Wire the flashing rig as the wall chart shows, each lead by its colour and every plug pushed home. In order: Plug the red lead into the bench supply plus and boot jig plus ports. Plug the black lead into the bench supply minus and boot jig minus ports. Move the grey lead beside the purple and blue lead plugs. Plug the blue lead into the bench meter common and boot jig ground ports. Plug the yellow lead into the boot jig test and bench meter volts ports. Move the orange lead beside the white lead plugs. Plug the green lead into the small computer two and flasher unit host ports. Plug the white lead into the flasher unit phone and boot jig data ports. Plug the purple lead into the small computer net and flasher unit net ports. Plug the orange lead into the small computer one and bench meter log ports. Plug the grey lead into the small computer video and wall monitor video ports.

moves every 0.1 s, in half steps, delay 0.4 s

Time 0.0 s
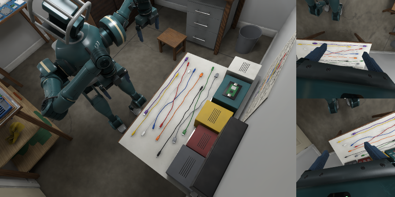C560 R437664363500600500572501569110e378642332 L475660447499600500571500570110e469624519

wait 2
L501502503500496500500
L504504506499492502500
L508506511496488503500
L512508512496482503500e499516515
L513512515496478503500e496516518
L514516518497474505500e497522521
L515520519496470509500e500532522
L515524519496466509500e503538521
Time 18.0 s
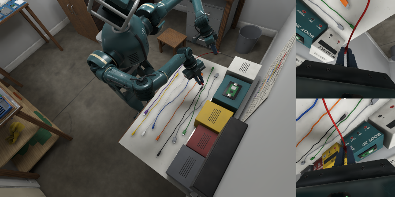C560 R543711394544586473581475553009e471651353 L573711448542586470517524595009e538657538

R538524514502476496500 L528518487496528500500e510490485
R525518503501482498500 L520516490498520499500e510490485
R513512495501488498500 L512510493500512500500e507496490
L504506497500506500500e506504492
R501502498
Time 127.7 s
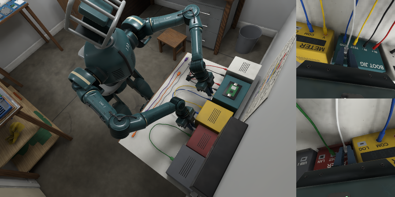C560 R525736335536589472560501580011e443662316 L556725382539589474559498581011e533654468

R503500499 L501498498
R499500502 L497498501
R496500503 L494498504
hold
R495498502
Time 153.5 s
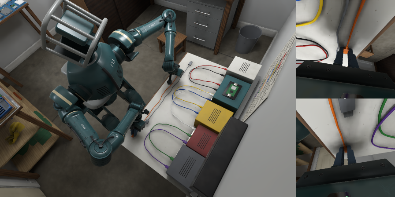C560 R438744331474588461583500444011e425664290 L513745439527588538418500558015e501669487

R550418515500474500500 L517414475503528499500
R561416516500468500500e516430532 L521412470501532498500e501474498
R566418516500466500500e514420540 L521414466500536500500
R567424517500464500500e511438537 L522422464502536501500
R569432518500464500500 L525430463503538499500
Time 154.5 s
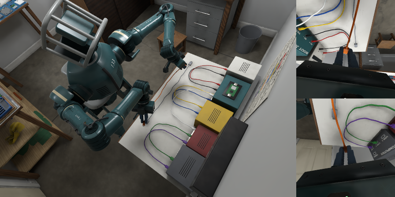C560 R462709338492588454599500484011e429641300 L521709426541588523451499587015e500660488

R573502520501462498500 L524500460501538498500
R573502520501462498500 L524502460500538500500
R573504520500462500500 L525502461500538500500
R571512519500464500500 L523508462500540500500
R571522519501464498500 L523516462500540500500
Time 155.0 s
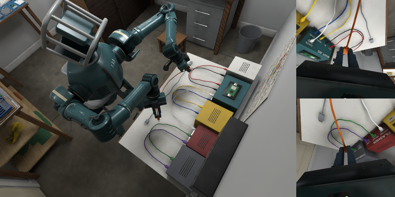C560 R481707343508588454598500518011e434641308 L528707415546588508485499599015e502659486

R571530519499462497500e520534519 L524520460500538500500e503498495
R571534519498462499500 L525518461501538498500
R571532519500462500500 L525514461499538497500
R567528517501464498500 L524514465500536500500
R557526510501468498500 L522512468500534500500
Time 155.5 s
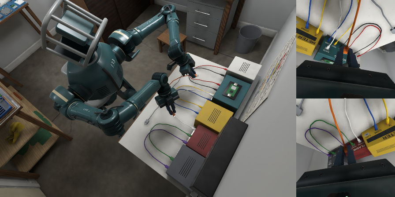C560 R500710348523588459587500550011e440645315 L534709405546588492521498598015e503659485

R546526502501472498500 L520514472500530500500
R530520497501480498500 L516514481500520500500
R516514494500488500500 L512512490500512500500
R506506496500494500500 L506506496
hold
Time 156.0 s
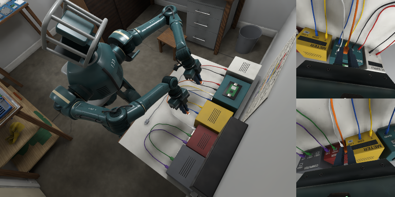C560 R518718352535588468566501575011e444653320 L541714396541588477552498585015e505660482

R500500500
hold
R500502500
R502512501
R504526500
R507544499
R508556497
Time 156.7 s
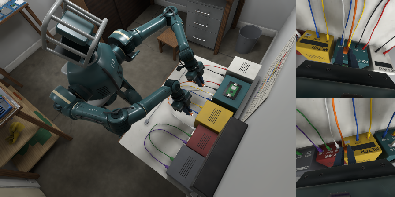C560 R521720351538588472559500580011e444656320 L543716394539588474558498581015e505660481

R511554496
R512544494
R512530494
R513514491
R514504489
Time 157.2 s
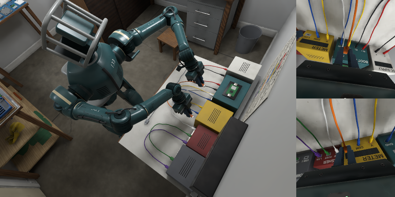C560 R522729351538588471560501580011e445661321 L543716394539588474558498581015e505660481

R513500491
R511498492
R511500492
R511500492
hold
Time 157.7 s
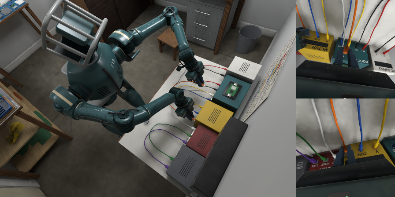C560 R526736349537588472559501580011e446666324 L543716394539588474558498581015e505660481

hold
R512500490
R515500487
R515500487
hold
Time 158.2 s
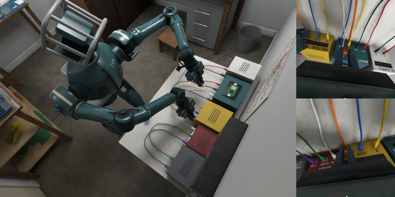C560 R526736349537589472560501580011e447666324 L543715394539588474558498581015e505660481

R511500492
R505500494
R502500496
R498500499
hold
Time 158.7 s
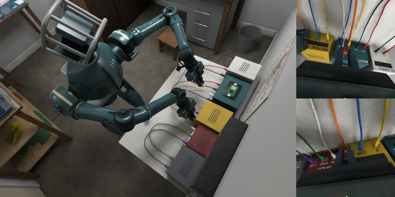C560 R527736348536589472559501580011e447667325 L543715394539588474558498581015e505660481

hold
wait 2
R498498499500502500515
R498498499500502500508
hold
hold
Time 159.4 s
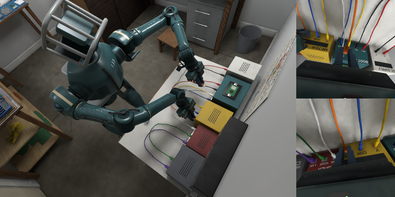C560 R527736348538588472559500581011e446666324 L543716394539588474558498581015e505660481

R499496502
R498490504
R491474505 L498500499
R484456506 L495498496
R467442500 L488494483
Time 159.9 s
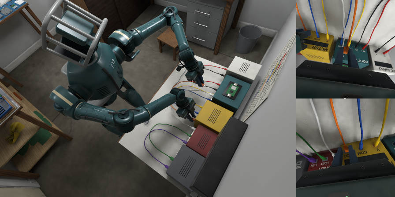C560 R527736348538588471560500580019e446666324 L543716394539588474558498581015e505660481

R447440490503498499500 L477488469
R433448474 L465482452
R425460457503500499500 L455476436e525478443
R426474442503500499500 L449476426e527472431
R430486428 L445478420
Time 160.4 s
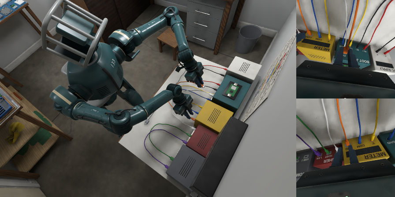C560 R521726349538588472560500580019e445660320 L541715391539588474558498581015e506660480

R434496421 L444480418500502500500
R436500416 L443484415
R437502414 L444490413
R440500413 L444498413
R439500415 L445504411e500490395
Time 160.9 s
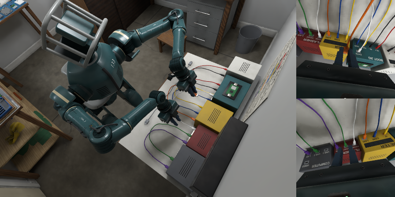C560 R503717335540588474559497581019e431650300 L529709373539588474558498581015e512654464

R439502415 L447510412e492492396
R441502416 L448516410e488502401
R441500416 L450522411497500501500e481508402
R442498418 L451526412
R441500420 L452530415
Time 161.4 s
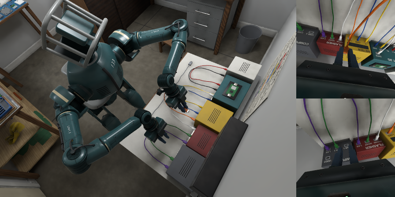C560 R486717312539588474559497581019e410649282 L514708349540588474559497581015e515651437

R447500426 L457532419
R455500436 L469532427500500500500
R464500449 L480530439
R472502462 L488528452
R480500473498500499500e473502500 L493524463
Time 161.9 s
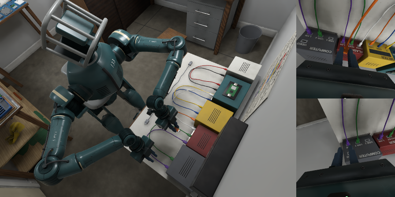C560 R470717290539588474559497581019e385651273 L501715325540588474558498581015e509653410

R489500481e484496501 L496516476
R494500490 L500508487
hold
L500500500
hold
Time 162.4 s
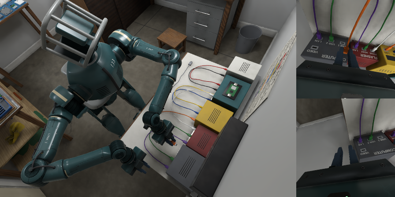C560 R462717279540588474559498581019e371653271 L497722312540588474558498581015e502658396

hold
L501512498
L502528496
L501546494501500503500
L502554492
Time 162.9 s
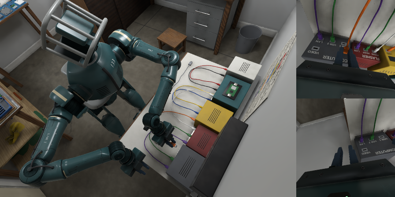C560 R461718278540588474559498581019e370653271 L497723311540588474559498581015e501659394

L503554490
L505544489
L509528491
L513512491
L513504491
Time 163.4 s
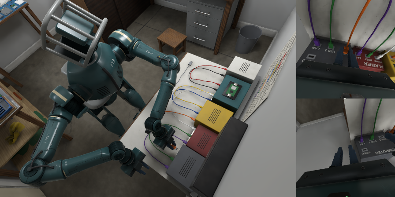C560 R461718278540588474559498581019e370653271 L498733309539588474559498581015e500664393

L513502491
L509500491
L507500495
hold
hold
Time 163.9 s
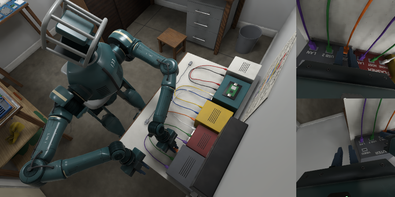C560 R461718278540588474559498581019e370653271 L501738307539588474559498581015e498668391

L507500495
L511500492
R501500498 L513500491
L516500490
hold
hold
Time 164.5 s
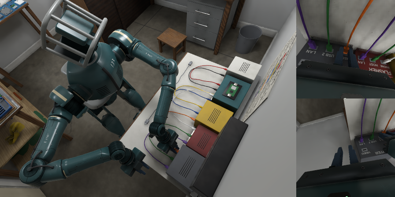C560 R461718278540588474559498581019e370653271 L502738306539589474559498581015e498669390

L504500497
L499500502
L496500503
L494500504
L493500505
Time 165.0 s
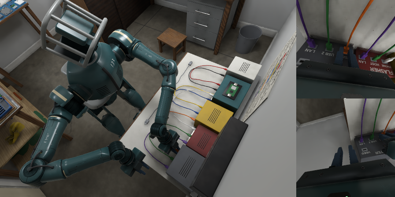C560 R461717278540588474559498581019e370653271 L503738305538589475559498581015e497669390

hold
hold
L499498502500500500500
hold
hold
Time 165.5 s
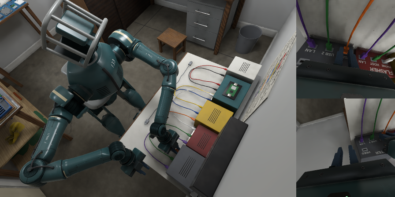C560 R462718278540588474559498581019e370653271 L503738305540588473559498581015e498669390

hold
L500500500500500500500
hold
hold
hold
L500500500500500500514
L500500500500500500508
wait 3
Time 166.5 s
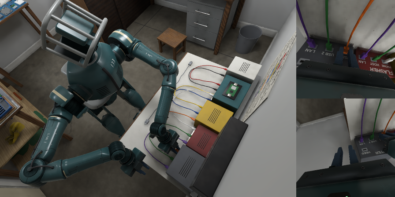C560 R461718278540588474559498581019e370653271 L503738305539588473559498581015e498669390

L496494503
L491486505502500501500
R499500502 L488472512502498501500
R500500504500502500509 L487454518
R498498513500508500500 L493444537500492500500
R499498524500514500500 L501446558500486500500
